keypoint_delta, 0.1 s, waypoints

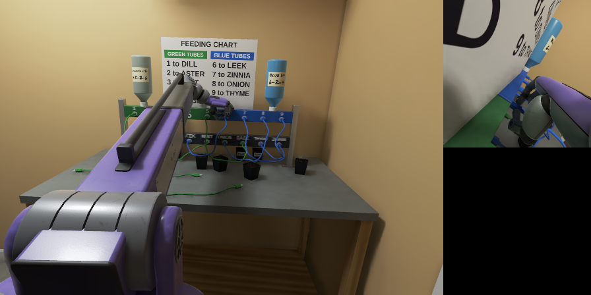R 23 172 1051, 32 91 25, 94 -34 5, 0, tips 17 35 105, 19 61 104, 7 31 72, -8 29 66, -19 28 63. Base. Camera 402, 1 28 96, 100 -3 0

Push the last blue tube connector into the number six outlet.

R497491497494503498505499499t500493499i499507501m500501506r500500505l501501502 B500499500
